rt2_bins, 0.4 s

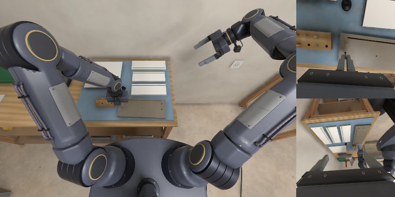R 540 -251 314, 0 71 -71, -100 0 0, 110. L 386 163 71, 0 0 -100, 0 -100 0, 6. Base. Head 0 60. Camera 40 -1 747, 50 0 -87, 0 -100 0

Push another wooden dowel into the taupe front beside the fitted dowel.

0 128 128 128 128 128 128 0 129 128 115 128 128 128 255 128 128 128 128 128
